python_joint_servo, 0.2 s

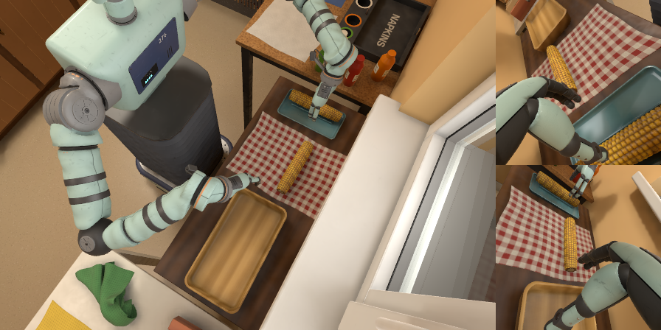R joints 42 53 -26 121 95 -89 25, 457 -150 149, 0 0 -100, 54 84 0, 81, tips 13 -10 103, 18 89 104, 3 90 105. L joints 57 61 -47 92 116 -84 -23, 517 236 92, 0 19 -98, -14 97 19, 69, tips 13 1 104, 18 -80 105, 3 -80 105. Torso joints 207. Base. Camera 603 -333 984, -18 29 -94, 85 52 -1
right.servo_j([0.734, 0.923, -0.445, 2.106, 1.662, -1.560, 0.435])
right.gripper.move(0.081)
right.move_thumb(0.013, -0.010, 0.103)
right.move_index(0.018, 0.089, 0.104)
right.move_middle(0.003, 0.090, 0.105)
left.servo_j([0.994, 1.061, -0.815, 1.611, 2.028, -1.468, -0.397])
left.gripper.move(0.069)
left.move_thumb(0.013, 0.001, 0.104)
left.move_index(0.018, -0.080, 0.105)
left.move_middle(0.003, -0.080, 0.105)
torso.move(0.207)
base.move(0.000, 0.000, 0.000)

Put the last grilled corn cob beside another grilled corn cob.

left.servo_j([0.989, 1.089, -0.808, 1.554, 2.137, -1.570, -0.552])
left.move_thumb(0.013, 0.002, 0.104)
